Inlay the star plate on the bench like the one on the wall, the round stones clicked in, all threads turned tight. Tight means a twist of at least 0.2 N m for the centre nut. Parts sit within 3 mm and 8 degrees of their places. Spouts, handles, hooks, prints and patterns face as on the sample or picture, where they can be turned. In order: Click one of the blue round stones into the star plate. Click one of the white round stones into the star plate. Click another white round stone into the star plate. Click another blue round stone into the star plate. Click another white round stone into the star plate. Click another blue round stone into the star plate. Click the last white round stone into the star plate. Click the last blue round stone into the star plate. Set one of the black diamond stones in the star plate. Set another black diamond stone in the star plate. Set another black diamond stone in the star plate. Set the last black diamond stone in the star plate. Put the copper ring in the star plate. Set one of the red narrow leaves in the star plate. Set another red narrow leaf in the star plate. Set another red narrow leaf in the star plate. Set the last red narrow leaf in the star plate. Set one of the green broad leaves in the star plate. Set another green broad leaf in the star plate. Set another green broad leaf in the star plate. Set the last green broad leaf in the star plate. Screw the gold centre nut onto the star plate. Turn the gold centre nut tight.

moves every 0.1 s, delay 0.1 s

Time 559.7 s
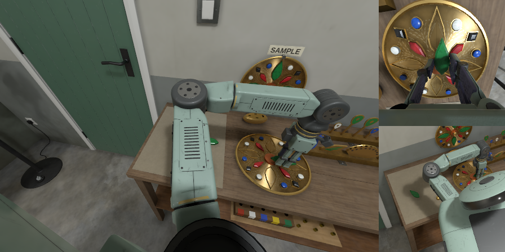C544 R590618327499600500465500406034e502558334

R520504499
R513504499500501500500
R508503500500501500500
R505502500
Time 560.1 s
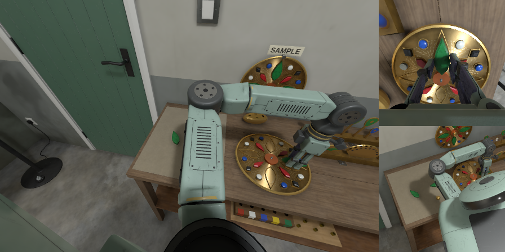C544 R598620327499600500463500407034e509559334

hold
R501500500
hold
hold
hold
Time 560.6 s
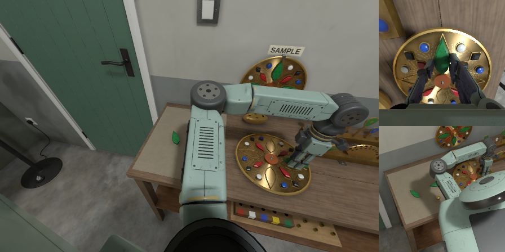C544 R599620327500600500463500407034e509559334

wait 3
R500502499500501500500
R499505499
R499506499
R500505500
R500504500
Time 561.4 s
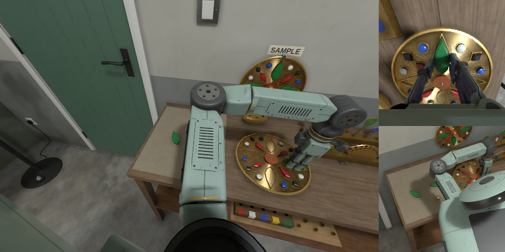C544 R599622327500600501462500407034e509560334

R500504500
R500504500
R500503500
R500503500
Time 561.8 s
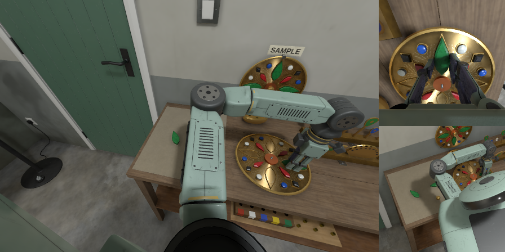C544 R599624327500600500462500407034e509560334

hold
R500501500
hold
hold
R500501500500500500510
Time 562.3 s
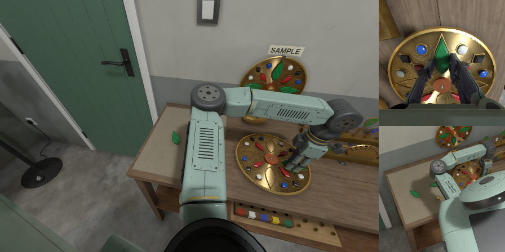C544 R599624327500600501462500407034e509561335

R500501500500500500506
hold
hold
R500499500
R500497500
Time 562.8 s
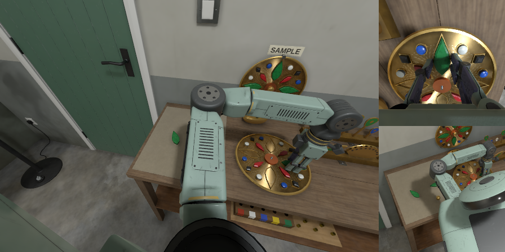C544 R599625327500600501462500407040e509561335

R500494500
R500492500
R497490501500501500500
R491490503500502500500
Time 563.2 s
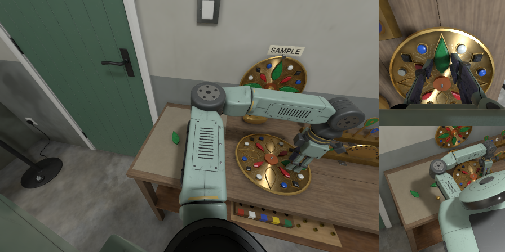C544 R599622327500600501462501408040e509559334

R482492505500504500507
R472494508499506500500
R464496511499508500500
R456498514500510500500
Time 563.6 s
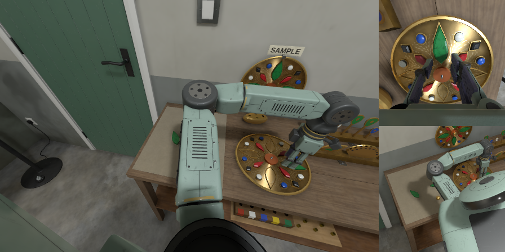C544 R592619328500600500457500410044e502558334

R451500514500511500500
R450500514500511500500
R450500514500510501500
R452500514500510501500
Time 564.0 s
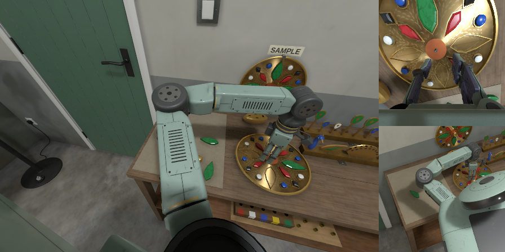C544 R572619334501600501444501417047e482560332

R452500515499511501500
R451500515499511501500
R452500514500510500500e459509480
R451500514500510500500e460511478
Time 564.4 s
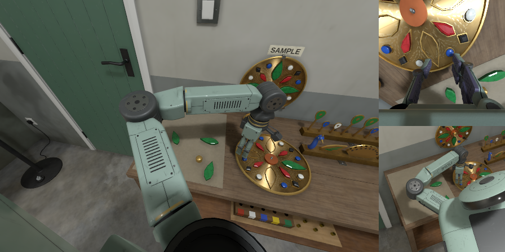C544 R552619340500600500432500427047e463562325

R452500514500511501500
R451501514500511501500
R451500514500511501500
R451500515500510500500
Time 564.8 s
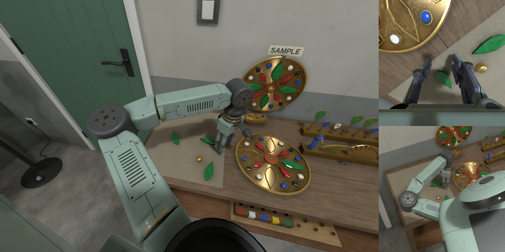C544 R531619346500600500421500438047e447566315

R451500515500511500500
R451500514500511501500
R451500514500511501500
R452500514500510501500
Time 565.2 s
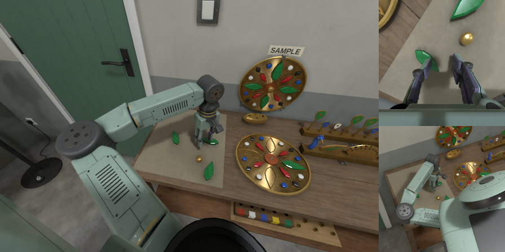C544 R508619353501600500412500453047e433570301

R453501514500510501500
R458501512500510501500
R464502511500508500500
R471502509500506500500
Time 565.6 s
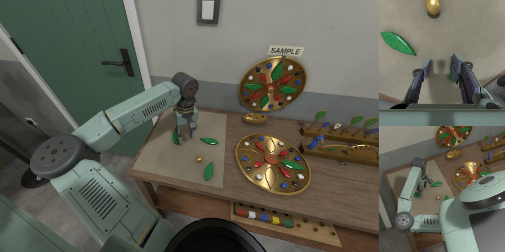C544 R491619358500600500406500465047e428571294

R479502506500505501500
R487501504500503501500
R492501502
R496501501500501500500
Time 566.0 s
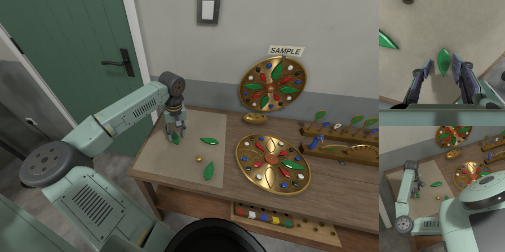C544 R481620360500600500404500472047e426572291

hold
R500500500
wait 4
R500502501
R500505501500499500500
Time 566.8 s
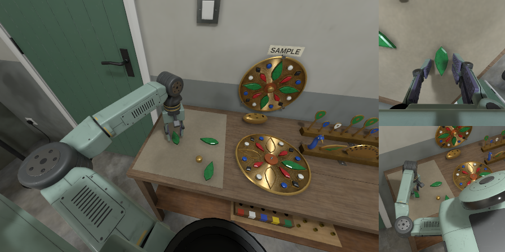C544 R480620361500600500404500473047e426572290

R500508501
R500509501
R500509501501500500500
R500508500
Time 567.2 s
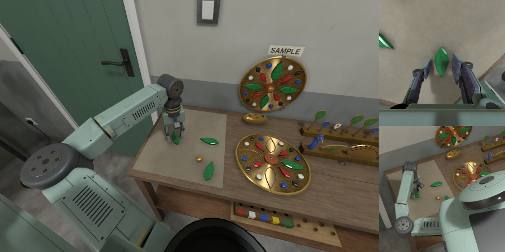C544 R480623361500600500404500472047e426574290

R500505500
R500502500
R500501500
R500501500500500500481
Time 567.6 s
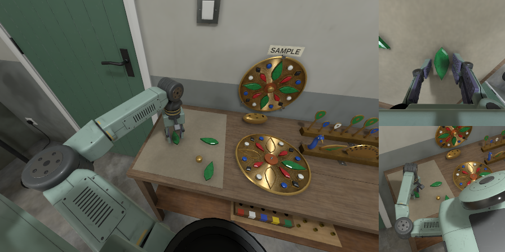C544 R480625361500600500404500472047e425575290

hold
hold
hold
hold
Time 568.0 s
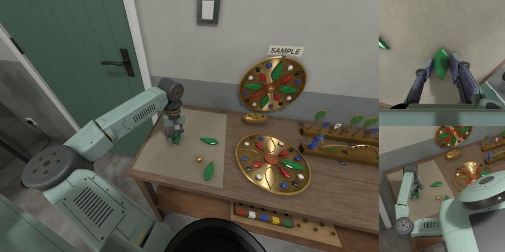C544 R480625361500600500404500472035e425575290

hold
R500499500500500500492
hold
hold
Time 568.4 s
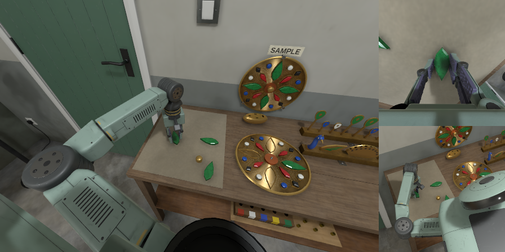C544 R480625361500600500404500472034e425575290

R500500500
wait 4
R500498500
R500495500
R500491500
R501489499
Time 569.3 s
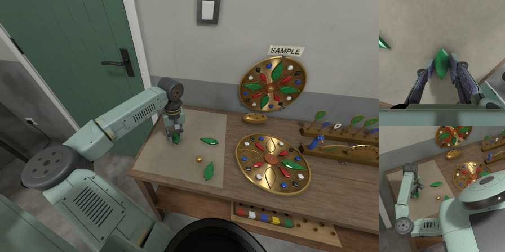C544 R480624361500600500404500472034e425574290

R506488498500498500500
R513488497500496500500
R524491495500493500500
R533494492500490500500
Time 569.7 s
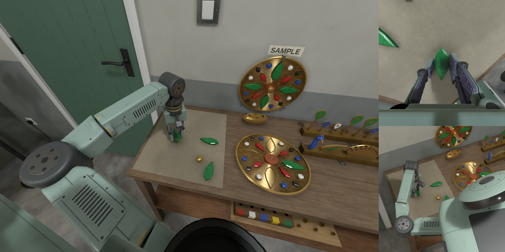C544 R483620360500600500405500470034e426572291

R542496490500487500500
R548497488500485500500e516497523
R550499487500485500500e519497525
R552501487500484499500
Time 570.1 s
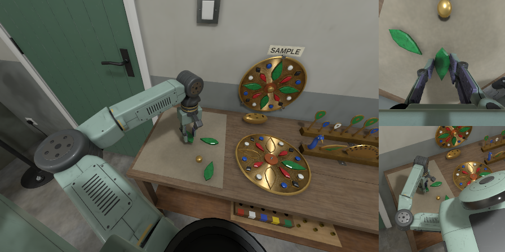C544 R499617357499600500412500453034e431569299

R550500488500484499500
R550500487499484499500
R550500487499484500500
R551500487500484500500
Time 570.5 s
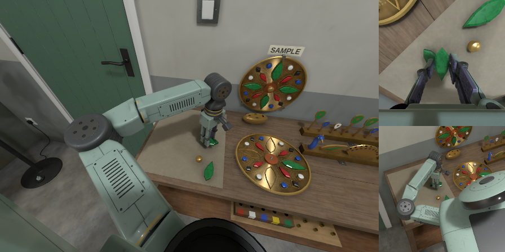C544 R520617351500600500424500434034e441566310

R550499488501485500500
R551499487500485499500
R547501488500485499500
R543501490500486499500
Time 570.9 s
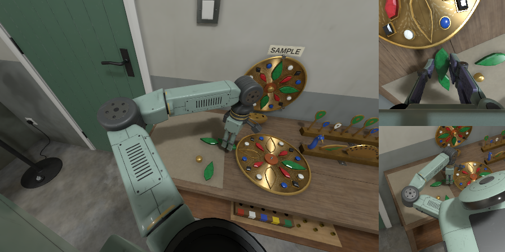C544 R545618345499600500443499418034e460562323

R538501491500488499500
R533502492500490499500
R525504494500492500500
R519504496500494500500
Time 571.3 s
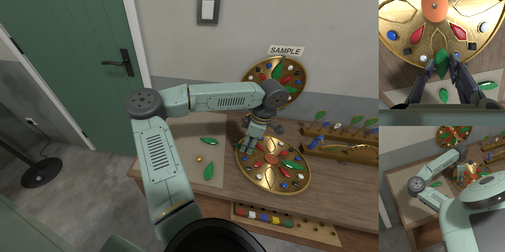C544 R558618342500600500456500410034e469560327

R513504497500496500500
R508503498
R504502499501499499500
R502501499
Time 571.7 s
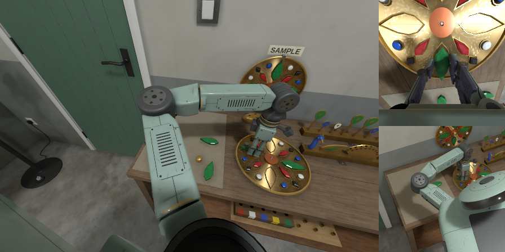C544 R564620341499600500462499407034e475560330

R500500500500499500500
R500500500
hold
hold
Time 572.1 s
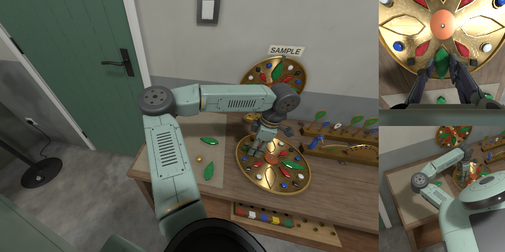C544 R565620340500600500463500407034e475560330

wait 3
R500502500
R500504500
R500505500
R500505499
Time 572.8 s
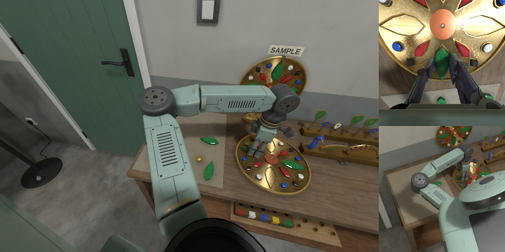C544 R565621341500600500463500407034e475561330

R500505499
R500504500
R500503500
R500503500
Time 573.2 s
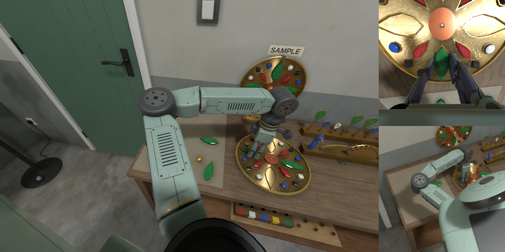C544 R565623340500600500463500407034e475562330

R500503500
R500503500
hold
hold
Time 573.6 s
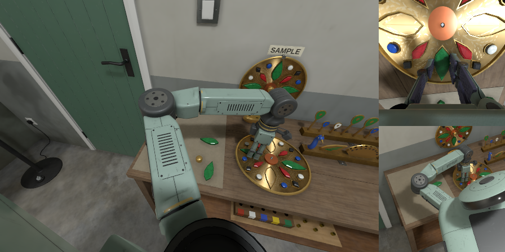C544 R565624340500600500463500407034e475562330

R500501500500500500510
R500501500500500500506
hold
hold
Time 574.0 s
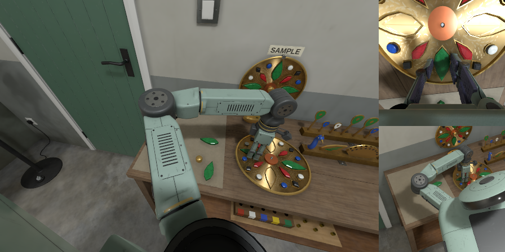C544 R565625340500600500463500407040e475562330

hold
R500498500
R500496500
R500493500
R499491501
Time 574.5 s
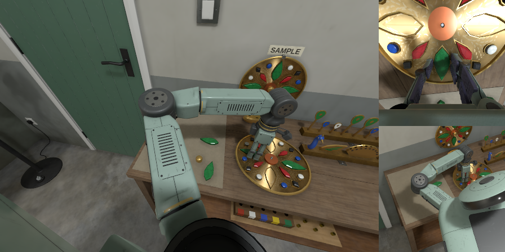C544 R565624340500600500463500407040e475562330

R494490503
R488491505500499500507
R479493508
R471495511500498500500
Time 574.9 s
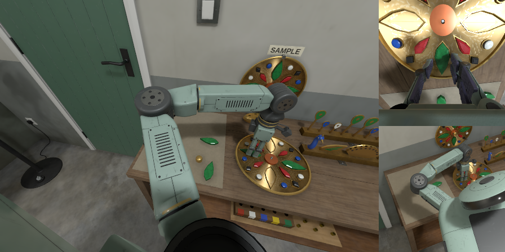C544 R561620342500600500464500407043e471560328

R462497515500498500500
R457498517500498500500
R455500519500498500500
R455501519500497500500
